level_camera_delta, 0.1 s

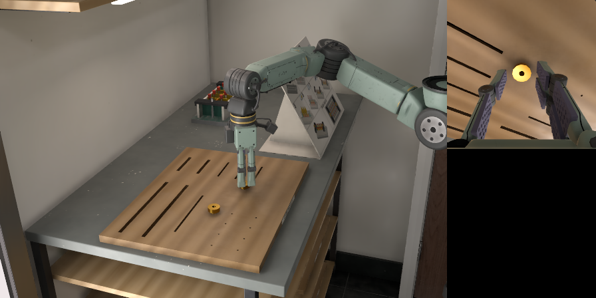R 33 633 1207, 0 100 0, 16 0 -99, 44. Base. Camera 690, -1 42 91, 100 3 0

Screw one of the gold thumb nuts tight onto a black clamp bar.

R500510499500500500493 B500500500
